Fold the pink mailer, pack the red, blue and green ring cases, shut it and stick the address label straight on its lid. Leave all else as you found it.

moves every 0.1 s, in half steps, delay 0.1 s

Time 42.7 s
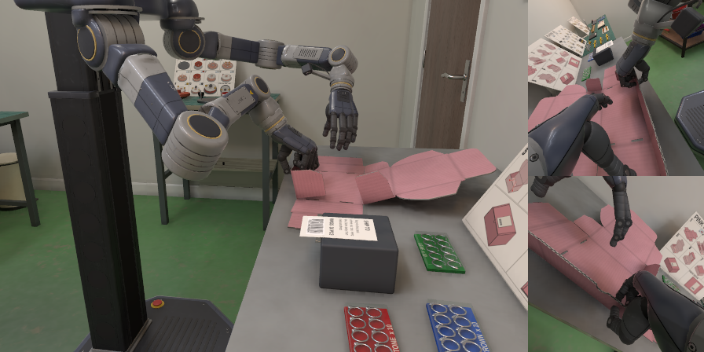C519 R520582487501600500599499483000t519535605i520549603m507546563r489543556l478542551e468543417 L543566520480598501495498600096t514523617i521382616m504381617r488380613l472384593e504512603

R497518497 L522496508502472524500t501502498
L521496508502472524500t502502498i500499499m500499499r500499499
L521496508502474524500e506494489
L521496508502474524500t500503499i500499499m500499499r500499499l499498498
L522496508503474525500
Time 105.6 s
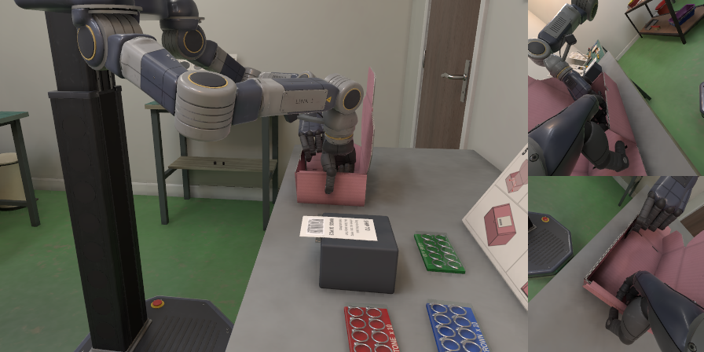C519 R535585464496594467514533593002t519533606i520554603m506546563r490544556l478542551e474525411 L529580515511598483517515597029t516484607i516422607m506456574r490460566l478461560e487536611

L519496505503506499500
R498516495503506503500 L543490516503508499500i500499501
R495506496503508503500 L558484522i500500501
R490494498502510501500t500511495i500496499 L557480526500504500500e523480490
R491492501502508501500t500504498i500498499 L545462538498504499500e516472504
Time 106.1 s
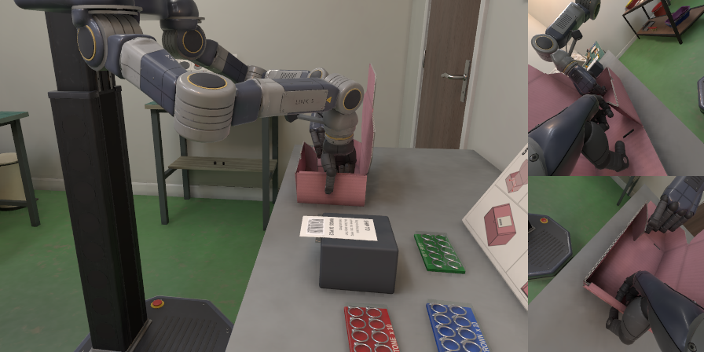C519 R535584463495594468517533593003t519533607i519555603m506546563r490544556l478542551e474525411 L539578519511598484521514597030t516484607i516421608m506456574r490460566l478461560e491535609

R494494500t500500499i500499499m500500499r500501500 L532446551498504495500
Rt500500499m500500499r500501500 L526454555490504488500
Rt499500499 L526476550481504482500
Rt499499500i500501499 L526492544478504479500
Rt499496499i500503499 L524500539478506479500
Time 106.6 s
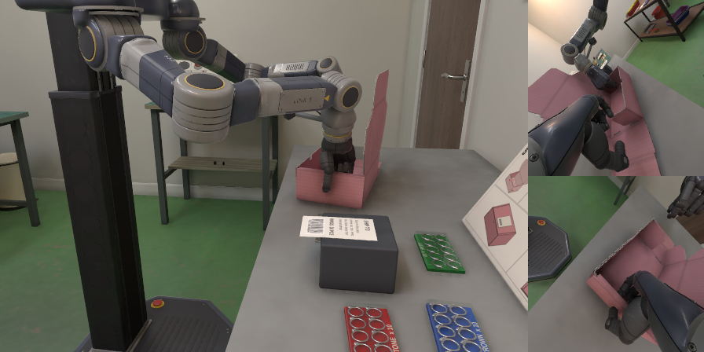C519 R534583463494595468519532593004t520532607i519556603m506546563r490544556l478542551e473525409 L549568532520594473526522594030t516484607i516422608m506456574r490460566l478461560e488533613

R498498499t499495499i499504499 L523502536478506479500e471530502
Ri500503500 L520502533480504480500e477526500
R498496499t499497500i499506503m500499505r500498504l500498503 L511500521488502487500e488516498
R498494499504500500500t499497500i499508504m500497507r500497506l500499503
R498484499511500498500t498497500i498509503m500499506r500498504l501498505
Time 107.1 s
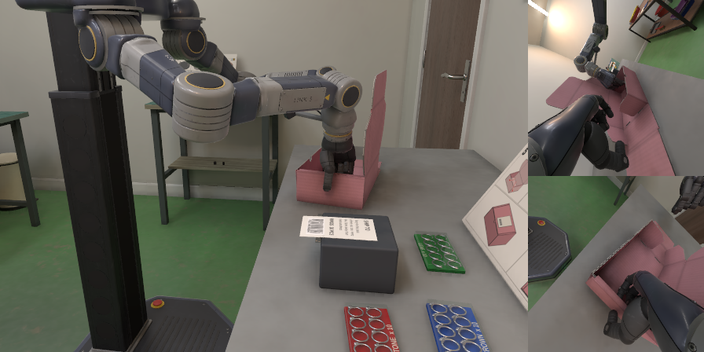C519 R534583463494595469519532593013t518526606i518562604m506545565r490543558l478541553e473525409 L554568539532584457534532588030t516484607i516422608m506456574r490460566l478461560e481541614

R496476499518500496500t499497500i499507502m500500506r500498504l500500503 L499500497500500500500
R496464499524500494500t499497500i499505501m500500505r500498503l500500502
R498456499528500493500t500499500r500499503l500500502e476510485
R499450508532500495500r500500502e479510488
R501450520530500494500t500503500i500497500r500501502l501499503e485512494
